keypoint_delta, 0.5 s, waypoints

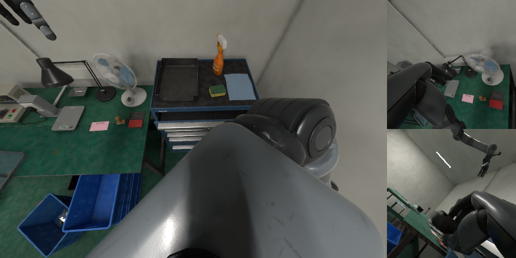R 105 712 213, -83 55 12, -55 -83 -3, 28, tips 17 30 123, 26 74 124, 6 75 124, -15 71 121. L -340 140 337, 0 100 0, 73 0 -68, 96, tips 17 13 122, 29 -106 123, 6 -107 125, -18 -107 121. Camera 1591, 0 88 47, 100 0 0

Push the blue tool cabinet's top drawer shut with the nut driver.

R498500555492487500508512501t503530487i498483496m500491498r500497500 L500500501
